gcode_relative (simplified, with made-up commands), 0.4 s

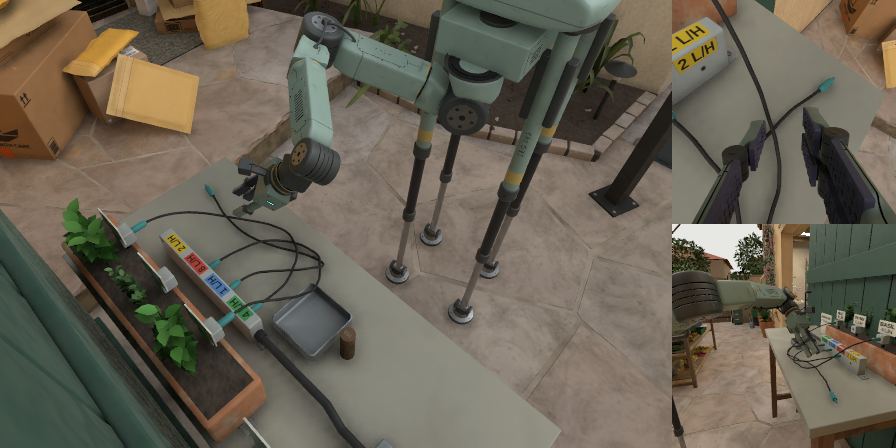R 715 -247 940, 21 -67 -72, -85 -48 20, 34. Base. Camera 1126 325 1709, -49 -38 -78, -61 79 0

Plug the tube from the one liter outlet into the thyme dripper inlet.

G91 G1 X-4.5 Y-37.2 Z0.7 A3.9 B2.6 C-14.8 S33.9
